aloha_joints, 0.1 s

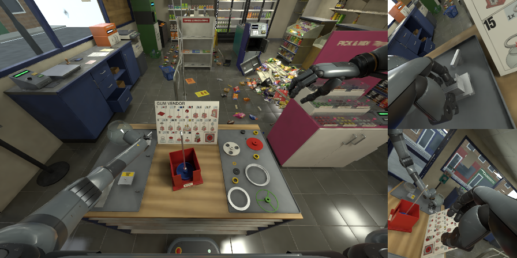R joints 31 65 15 88 122 -102 -48, 518 -360 504, 9 39 -92, 18 90 40, 33, tips 17 22 124, 26 71 125, 6 71 125, -13 40 67. L joints 32 31 -39 53 18 -40 50, 684 348 19, 0 1 -100, -96 -29 0, 0, tips 17 -39 107, 24 -53 109, 6 -44 67, -13 -40 60. Torso joints 866. Base. Head 0 46. Camera 131 0 742, 70 0 -72, 0 -100 0
[0.551, 0.547, -0.678, 0.921, 0.311, -0.700, 0.875, 0.00, 0.017, -0.039, 0.107, 0.024, -0.053, 0.109, 0.006, -0.044, 0.067, -0.013, -0.040, 0.060, 0.547, 1.142, 0.264, 1.534, 2.137, -1.779, -0.838, 0.34, 0.017, 0.022, 0.124, 0.026, 0.071, 0.125, 0.006, 0.071, 0.125, -0.013, 0.040, 0.067, 0.866, 0.000, 0.000, 0.000, 0.000, 0.802]

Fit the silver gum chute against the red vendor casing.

[0.549, 0.549, -0.677, 0.926, 0.311, -0.703, 0.875, 0.00, 0.018, -0.044, 0.104, 0.024, -0.047, 0.106, 0.006, -0.044, 0.064, -0.013, -0.041, 0.058, 0.547, 1.142, 0.264, 1.534, 2.137, -1.779, -0.838, 0.34, 0.017, 0.022, 0.124, 0.026, 0.072, 0.125, 0.006, 0.071, 0.125, -0.013, 0.040, 0.067, 0.866, 0.000, 0.000, 0.000, 0.000, 0.802]
